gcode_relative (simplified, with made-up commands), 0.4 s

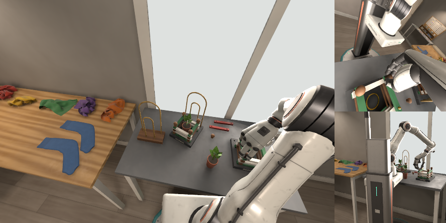R 379 -255 143, -1 1 -100, -49 87 1, 13, tips 22 52 176, 34 82 177, 9 91 178, -14 60 80, -31 59 73. Base. Camera 22 158 792, 71 3 -70, 4 -100 0

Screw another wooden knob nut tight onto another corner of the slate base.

G91 G1 X0.4 Y-0.9 Z0.1 A-0.2 B-0.1 C1.0 S16.5
M100 (thumb) -0.2 -22.9 7.6
M100 (index) 2.2 10.5 2.9
M100 (middle) 0.7 14.4 5.1
